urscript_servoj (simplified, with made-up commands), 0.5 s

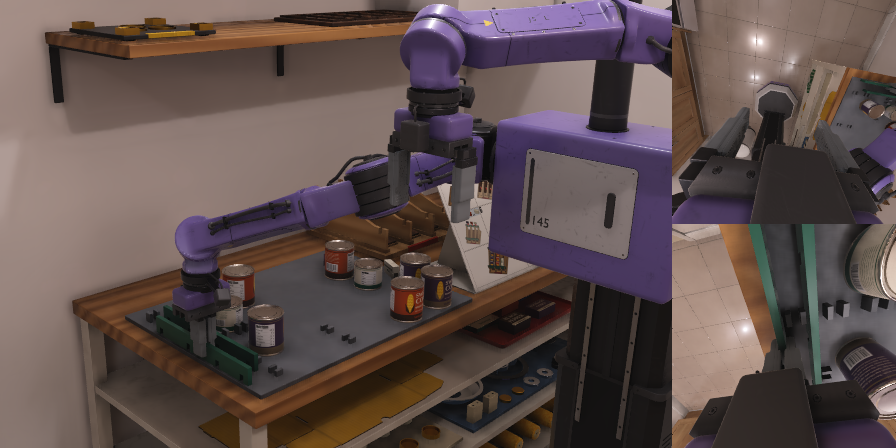R joints 89 -9 -68 73 107 -82 50, 530 -493 913, 0 1 -100, -100 0 0, 8. L joints 152 -8 38 68 21 -103 71, 489 -17 1288, 0 0 -100, 0 -100 0, 94. Torso joints 839. Base. Camera 1297 630 1599, -67 -68 -31, -72 70 1
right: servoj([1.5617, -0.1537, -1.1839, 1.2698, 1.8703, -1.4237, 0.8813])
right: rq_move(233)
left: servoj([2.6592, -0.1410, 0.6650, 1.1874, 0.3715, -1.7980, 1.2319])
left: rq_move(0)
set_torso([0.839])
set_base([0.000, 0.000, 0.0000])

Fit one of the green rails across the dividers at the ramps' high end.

right: servoj([1.6600, -0.1772, -1.2070, 1.3473, 1.8380, -1.4949, 0.8352])
right: rq_move(255)
left: servoj([2.6623, -0.1385, 0.6651, 1.1937, 0.3696, -1.7937, 1.2300])
set_base([0.000, 0.000, -0.0001])
